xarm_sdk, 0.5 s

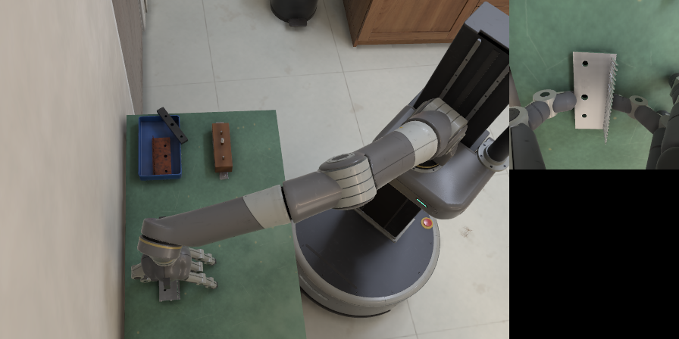R 741 -257 852, -1 0 -100, -74 67 1, 41, tips 0 -35 159, 30 107 170, 0 29 161, -30 106 170. Base. Camera 962 74 2207, -39 -25 -89, -67 74 8
arm.set_servo_cartesian([740.6, -257.2, 851.7, 179.6, -0.1, -131.9])
arm.set_gripper_position(227)
arm.move_thumb(0.0, -35.2, 158.6)
arm.move_index(30.3, 106.9, 170.1)
arm.move_middle(0.0, 28.8, 161.0)
arm.move_ring(-30.3, 106.3, 170.2)
base.move(0.0, 0.0, 0.0)

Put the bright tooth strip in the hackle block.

arm.set_servo_cartesian([707.7, -235.5, 880.1, 180.0, -0.1, -131.9])
arm.set_gripper_position(144)
arm.move_thumb(0.0, -22.2, 152.6)
arm.move_index(30.3, 97.8, 174.2)
arm.move_middle(0.0, 8.8, 151.0)
arm.move_ring(-30.3, 97.1, 174.8)
